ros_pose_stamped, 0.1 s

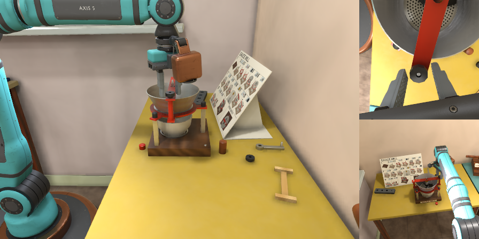R 354 -495 224, 0 1 -100, 85 -53 -1, 40. Base. Camera -187 -900 455, 74 51 -43, 56 -83 -2
pose: {position: {x: 0.3542, y: -0.4952, z: 0.2245}, orientation: {x: -0.876, y: -0.483, z: 0.000, w: 0.003}}
gripper: {position: 0.0399}
base: {forward: 0.0000, left: 0.0000, turn_left: 0.000}

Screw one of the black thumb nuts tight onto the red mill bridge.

pose: {position: {x: 0.3528, y: -0.4941, z: 0.2247}, orientation: {x: -0.684, y: -0.730, z: 0.000, w: 0.002}}
base: {forward: 0.0000, left: -0.0001, turn_left: 0.000}
